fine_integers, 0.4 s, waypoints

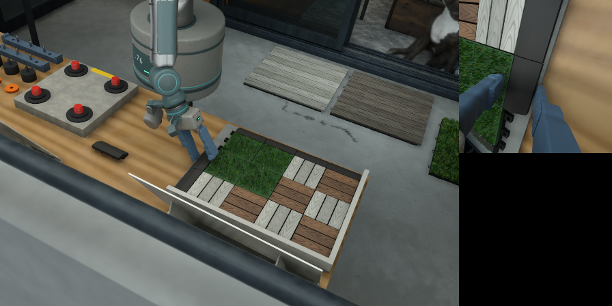R 324 468 27, -13 40 -91, 28 -86 -42, 53. Base. Camera 963 1144 919, -55 -48 -68, -71 70 8
32408,46807,2740,-26772,-4220,983,5266,0,0,0

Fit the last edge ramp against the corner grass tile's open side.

32892,46056,6304,-26709,-4623,1059,5266,2,8,0
